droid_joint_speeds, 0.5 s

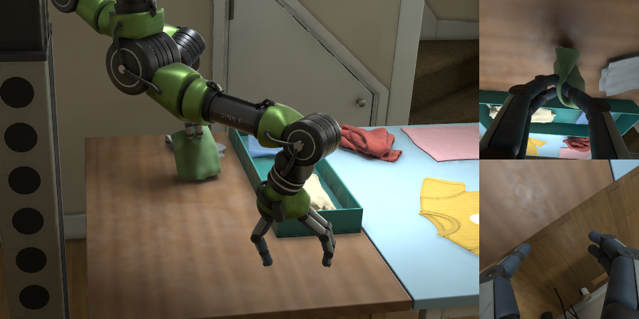R joints 43 1 85 -3 -112 -21, 361 -451 122, 27 0 -96, 87 -42 25, 90, tips 0 -54 146, 12 53 147, -12 53 146. L joints -46 -26 108 -32 -104 -45, 256 138 130, 14 -3 -99, 3 100 -3, 0, tips 0 8 145, 12 -8 147, -12 -8 146. Torso joints 811. Base. Camera 34 -1543 788, 18 90 -39, 98 -18 4

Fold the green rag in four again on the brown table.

[0.00, 0.00, 0.00, 0.00, 0.00, 0.00, 0.29, 0.000, 0.000, 0.000, 0.000, 0.000, 0.000, 0.000, 0.000, 0.000, -0.04, 0.04, -0.08, 0.00, 0.00, 0.05, 1.00, 0.000, 0.000, 0.000, 0.000, 0.000, 0.000, 0.000, 0.000, 0.000, 0.000, 0.000, 0.000, 0.000]
